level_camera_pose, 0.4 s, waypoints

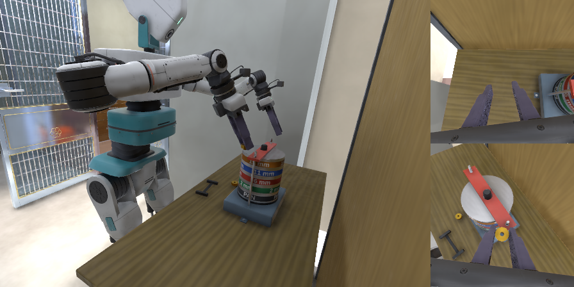R 112 195 654, 47 87 18, 35 1 -94, 28. L 309 223 969, 47 87 -16, -33 0 -94, 42. Base. Camera 1224, 2 30 95, 100 -7 0
R528549413547587518535501406028 L577556492547587484467500406042 B500500500

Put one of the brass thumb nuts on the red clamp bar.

R529548411547587517535500406000
